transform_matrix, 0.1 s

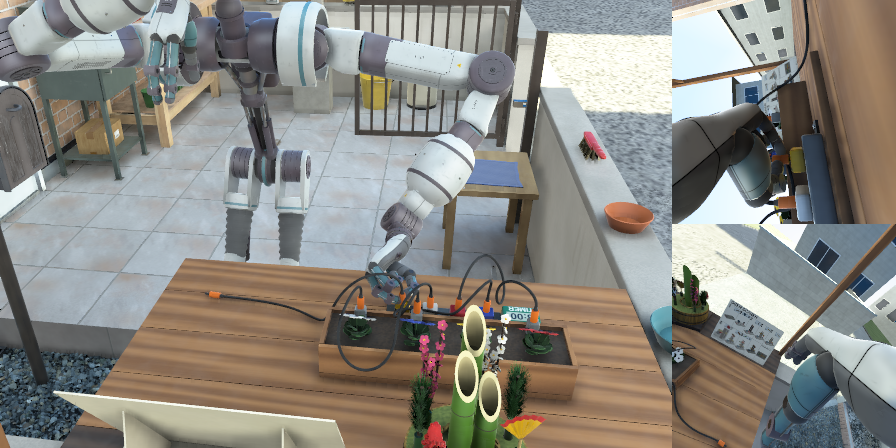R 595 67 567, 1 0 -100, 100 0 1, 119, tips 21 -14 152, 30 130 154, 6 130 155. L 580 522 83, 76 55 -33, -64 72 -26, 0, tips 15 -44 132, 28 -69 136, 9 -56 79. Camera 1709 599 926, -85 -17 -50, -19 98 -2
right matrix: -0.001 1.000 0.008 0.595 1.000 0.001 -0.001 0.067 -0.001 0.008 -1.000 0.567; gripper: 0.119; thumb: 0.021 -0.014 0.152; index: 0.030 0.130 0.154; middle: 0.006 0.130 0.155
left matrix: -0.096 -0.638 0.764 0.580 -0.409 0.725 0.554 0.522 -0.908 -0.259 -0.330 0.083; gripper: 0.000; thumb: 0.015 -0.044 0.132; index: 0.028 -0.069 0.136; middle: 0.009 -0.056 0.079

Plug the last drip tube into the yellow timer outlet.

right matrix: -0.001 1.000 0.007 0.598 1.000 0.001 -0.003 0.069 -0.003 0.007 -1.000 0.566
left matrix: -0.102 -0.640 0.762 0.577 -0.414 0.724 0.553 0.524 -0.905 -0.259 -0.338 0.070; thumb: 0.028 -0.071 0.115; index: 0.033 -0.041 0.116; middle: 0.009 -0.055 0.080
